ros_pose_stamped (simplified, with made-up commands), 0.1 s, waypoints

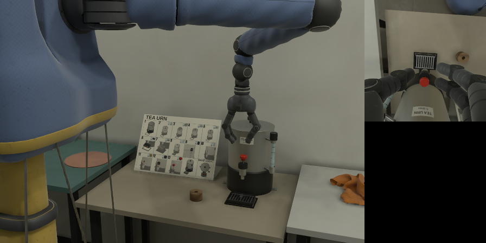R 690 -366 301, 0 0 -100, -14 99 0, 37, tips 0 -30 176, 15 29 178, -15 29 178. Base. Camera -775 -906 779, 85 46 -26, 48 -88 -1
pose: {position: {x: 0.6899, y: -0.3663, z: 0.3015}, orientation: {x: 0.072, y: -0.997, z: 0.001, w: 0.000}}
gripper: {position: 0.0369}
thumb: {thumb_x: 0.0000, thumb_y: -0.0302, thumb_z: 0.1761}
index: {index_x: 0.0152, index_y: 0.0291, index_z: 0.1777}
middle: {middle_x: -0.0152, middle_y: 0.0293, middle_z: 0.1781}
base: {forward: 0.0000, left: 0.0000, turn_left: 0.000}

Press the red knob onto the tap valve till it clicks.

pose: {position: {x: 0.6835, y: -0.3667, z: 0.3032}, orientation: {x: 0.073, y: -0.997, z: 0.000, w: 0.001}}
gripper: {position: 0.0375}
thumb: {thumb_x: 0.0000, thumb_y: -0.0298, thumb_z: 0.1763}
index: {index_x: 0.0152, index_y: 0.0297, index_z: 0.1780}
middle: {middle_x: -0.0152, middle_y: 0.0297, middle_z: 0.1784}
base: {forward: 0.0001, left: -0.0002, turn_left: -0.001}
